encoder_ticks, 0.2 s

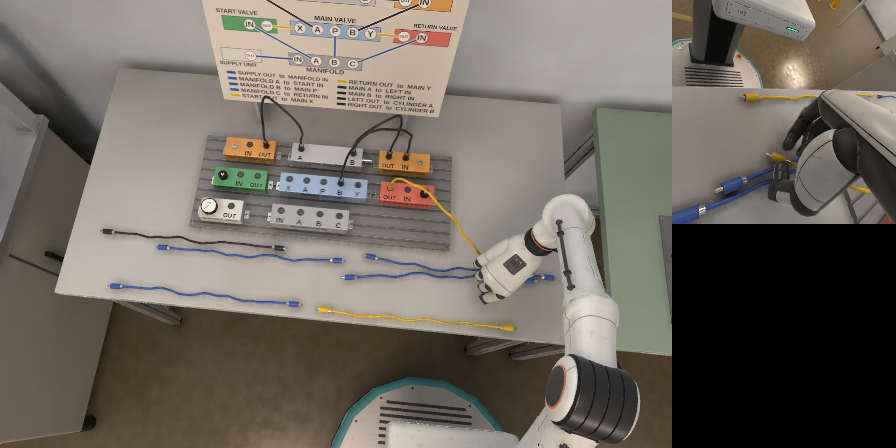R joints 13 29 96 -135 -94 52, 539 -68 14, 14 -7 -99, -71 69 -15, 8, tips 24 46 154, 25 88 156, 9 62 105, -14 57 94, -30 55 85. Torso joints 469. Base. Camera 236 308 1230, 32 3 -95, 10 -100 0
2194,2382,3140,510,975,2642,8,24,46,154,25,88,156,9,62,105,-14,57,94,-30,55,85,469,0,0,2048

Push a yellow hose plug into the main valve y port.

2191,2394,3136,506,988,2636,8,24,46,154,25,88,156,9,62,105,-14,57,94,-30,56,84,469,0,0,2048
